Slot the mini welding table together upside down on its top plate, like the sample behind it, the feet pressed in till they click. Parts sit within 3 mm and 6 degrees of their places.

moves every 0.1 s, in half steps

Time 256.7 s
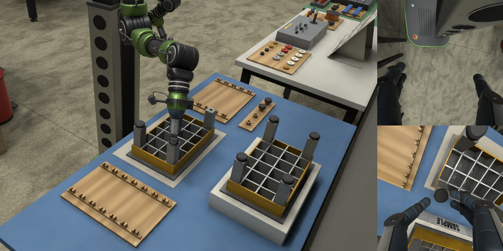C537 R502665459500600500505500600037t500472645i512527647m488527647e462622551 L471686677491599504411490545126t500575645i512426647m488426647e428581691

hold
R500498500t500503501i500496500m500495500
R500496500t500504501i500495500m500494500
Rt500504500i500495500
Rt500506500i500495500m500494500
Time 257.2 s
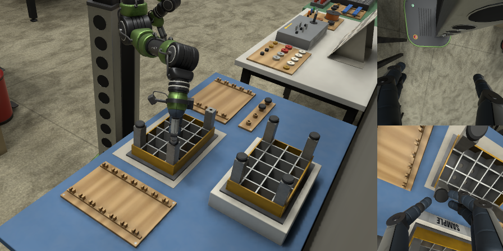C537 R502665459500600500505500600030t500475646i512523647m488522647e463622551 L471685677491599504411490545126t500575645i512426647m488426647e428581691

Rt500506500i500495500m500494500
Rt500505500i500495500m500494500
R500502503t500505500i500495500m500494500
Rt500506500i500495500m500494500
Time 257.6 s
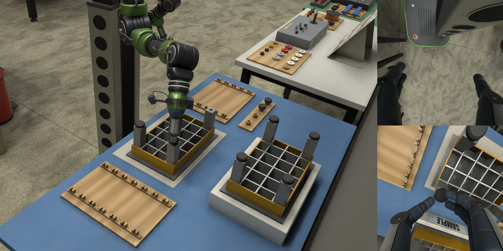C537 R502665459500600500505500600018t500481646i512517647m488515647e463622551 L471685677491599504411490545126t500575645i512426647m488426647e428581691

R500506503i500495500m500494500
R500508500t500505500i500495500
R500516500t500504500i500495500
R500520500t500506498i500496499m500495498
